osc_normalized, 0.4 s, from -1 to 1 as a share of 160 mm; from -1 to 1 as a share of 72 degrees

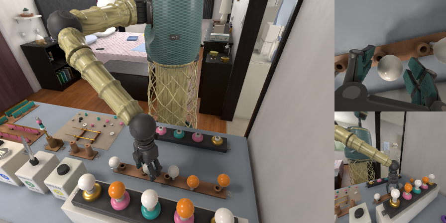R 846 -126 56, 0 0 -100, 70 72 0, 72. Camera 1251 -50 656, -79 0 -61, 1 100 -1

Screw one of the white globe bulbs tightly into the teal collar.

[-0.003, 0.005, -0.032, 0.000, 0.000, 0.000, -0.28]
